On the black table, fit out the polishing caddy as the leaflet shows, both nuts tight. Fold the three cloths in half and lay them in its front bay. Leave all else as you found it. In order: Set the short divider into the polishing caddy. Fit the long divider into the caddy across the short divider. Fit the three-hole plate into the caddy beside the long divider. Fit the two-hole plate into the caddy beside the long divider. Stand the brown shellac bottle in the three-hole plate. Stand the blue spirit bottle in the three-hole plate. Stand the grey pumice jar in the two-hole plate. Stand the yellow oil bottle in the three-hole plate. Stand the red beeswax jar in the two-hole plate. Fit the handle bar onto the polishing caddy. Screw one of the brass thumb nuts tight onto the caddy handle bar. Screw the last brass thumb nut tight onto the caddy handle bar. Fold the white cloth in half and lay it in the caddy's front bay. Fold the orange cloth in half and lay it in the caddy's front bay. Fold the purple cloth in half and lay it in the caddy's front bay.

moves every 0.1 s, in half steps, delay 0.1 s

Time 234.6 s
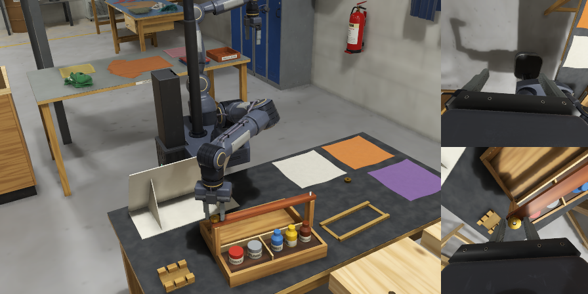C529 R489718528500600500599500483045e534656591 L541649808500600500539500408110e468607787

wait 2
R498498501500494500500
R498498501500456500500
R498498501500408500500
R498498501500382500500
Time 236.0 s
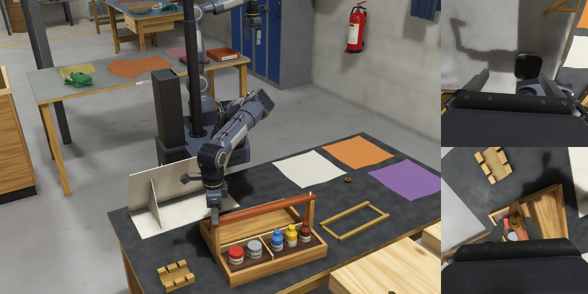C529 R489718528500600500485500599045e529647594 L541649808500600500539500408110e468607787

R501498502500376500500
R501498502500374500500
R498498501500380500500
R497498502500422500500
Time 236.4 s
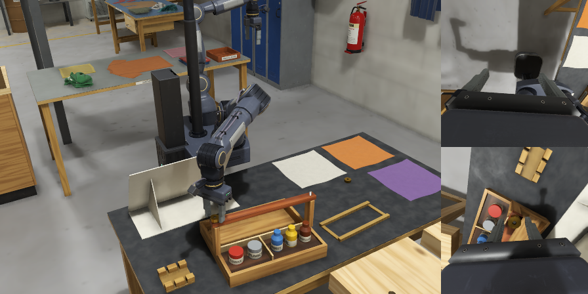C529 R489718528500600500408500540045e525642595 L541649808500600500539500408110e468607787

R498498501500468500500
hold
hold
hold
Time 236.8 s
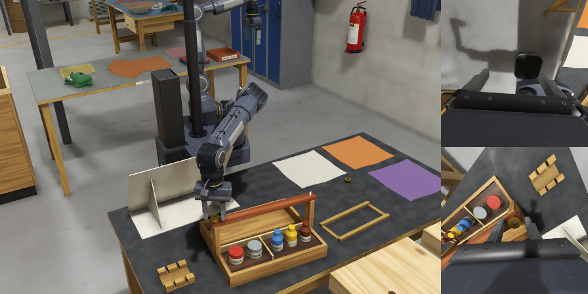C529 R489718528500600500401500516045e524642595 L541649808500600500539500408110e468607787

R499498503500502500497
hold
R499498503500500500500
hold
R498498501500500500497
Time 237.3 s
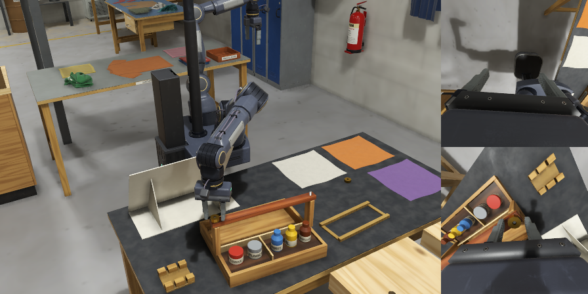C529 R489718528500600500401500517042e524642595 L541649808500600500539500408110e468607787

hold
R498500501500500500497
hold
R501498502500500500497
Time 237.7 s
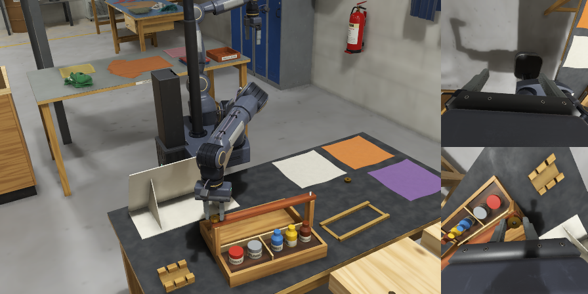C529 R489718528500600500401500517036e524642595 L541649808500600500539500408110e468607787

hold
R499498503500500500497
hold
R498498501499500498497
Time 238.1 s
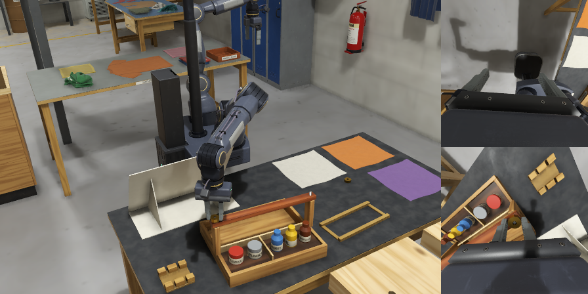C529 R489718528500600500401500517030e524642595 L541649808500600500539500408110e468607787

hold
R498498501500500500497
R498498501500500500497
R498498501500500500497
hold
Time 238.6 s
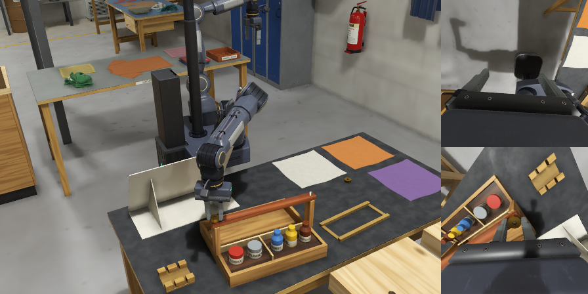C529 R489718528500600500401500517030e524642595 L541649808500600500539500408110e468607787

R498498501500500500497
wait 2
R498498501500514500500
R500498500500546500500
R500498500500572500500
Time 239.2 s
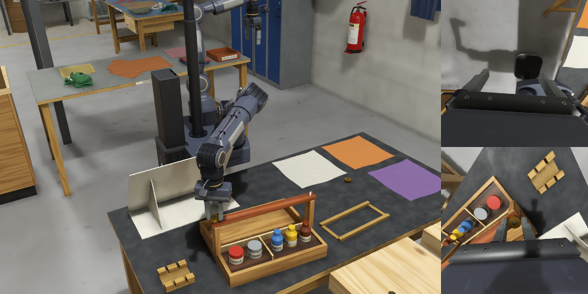C529 R489718528500600500405500530030e525643595 L541649808500600500539500408110e468607787

R500498500498582501500
R500498500498582501500
R498498501500584500500
R498498501499582498500
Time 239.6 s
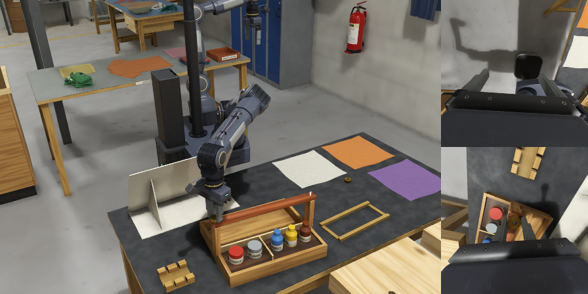C529 R489718528500600500439500579030e527644595 L541649808500600500539500408110e468607787

R498498501500582500500
R499498503500584500500
R499498503500582500500
R499498503500582500500
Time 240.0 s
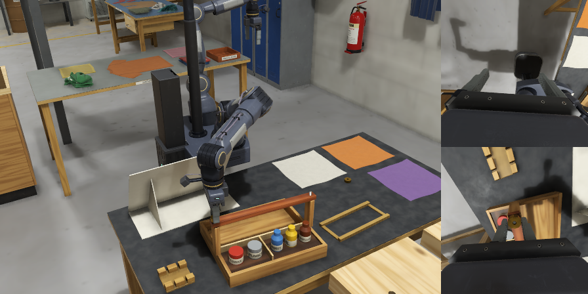C529 R489718528500600500487500599030e528646594 L541649808500600500539500408110e468607787

R499498503500580500500
R499498503500584500500
R499498503500584500500
R499498503500582500500
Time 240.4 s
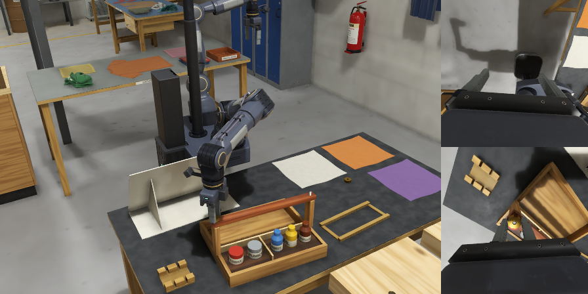C529 R489718528500600500551500586030e530648593 L541649808500600500539500408110e468607787

R499498503500582500500
R499498503500582500500
R499498503500582500500
R499498503500584500500
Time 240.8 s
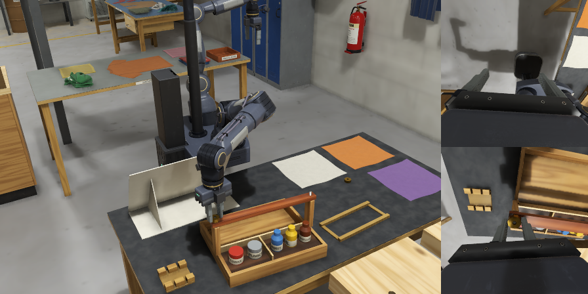C529 R489718528500600500587500549030e531649593 L541649808500600500539500408110e468607787

R499498503500582500500
R499498503500580500500
R499498503500568500500
R499498503500536500500
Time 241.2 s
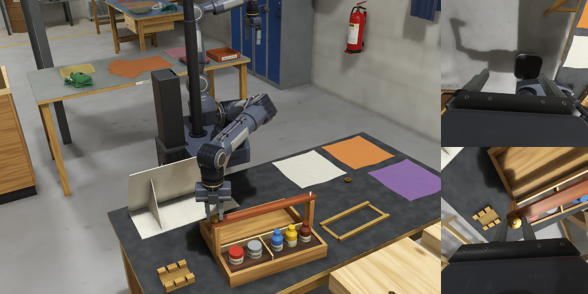C529 R489718528500600500599500488030e532652592 L541649808500600500539500408110e468607787

hold
hold
R499498503500500500516
hold
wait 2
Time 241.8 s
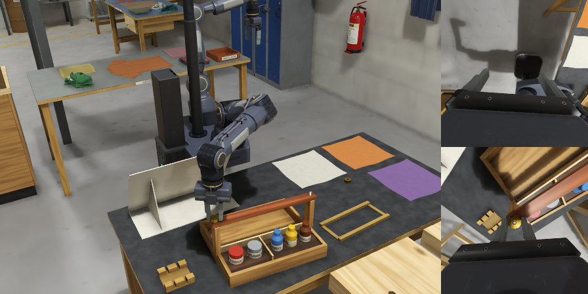C529 R489718528500600500599500483032e532652592 L541649808500600500539500408110e468607787

hold
hold
hold
R498498501500478500500
R498498501500430500500
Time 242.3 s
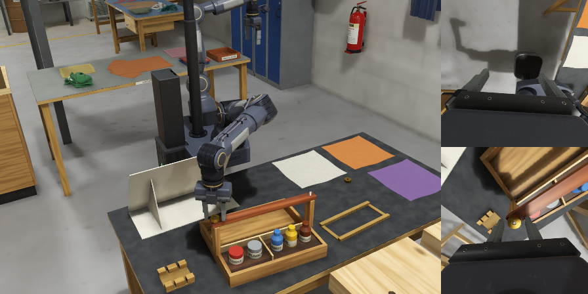C529 R489718528500600501599500484046e532652592 L541649808500600500539500408110e468607787

R497498502500392500500
R497498502500378500500
R498498501500376500500
R500498500500376500500
